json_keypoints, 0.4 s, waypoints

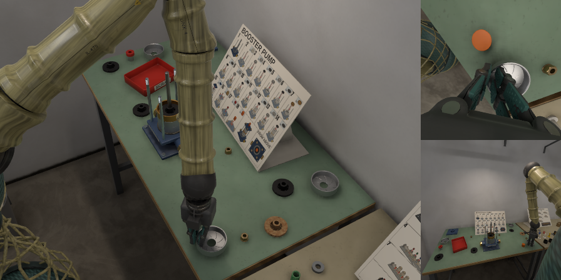R 354 -571 36, -1 1 -100, 25 -97 -1, 11. Base. Camera -225 -954 1112, 60 36 -71, 52 -86 0
{"arm": {"points": [354.7, -571.5, 156.1, 350.0, -555.9, 36.2, 357.9, -585.9, 36.0]}, "base": [0.0, 0.0, 0.000]}

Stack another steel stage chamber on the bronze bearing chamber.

{"arm": {"points": [391.8, -541.2, 235.5, 387.5, -534.3, 115.3, 398.1, -551.5, 115.6]}, "base": [-0.1, 0.0, -0.001]}
